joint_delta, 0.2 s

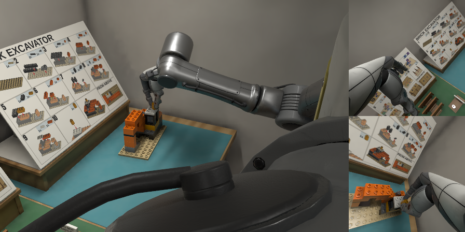R joints 29 37 -23 100 16 -83 43, 700 -358 122, 3 -8 -100, 97 -23 5, 4, tips 16 35 134, 18 60 136, 7 48 68, -11 47 60. L joints 58 49 -32 129 53 -110 67, 607 185 370, 0 0 -100, -100 0 0, 104, tips 9 10 133, 25 -112 135, 6 -113 135, -11 -113 131. Torso joints 732. Base. Camera 87 282 581, 55 -67 -50, -77 -63 0

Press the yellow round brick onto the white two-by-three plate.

R501498499492499506499496t502515495i503485495m500500500r500500500 L500500499499500500500500 B500500500
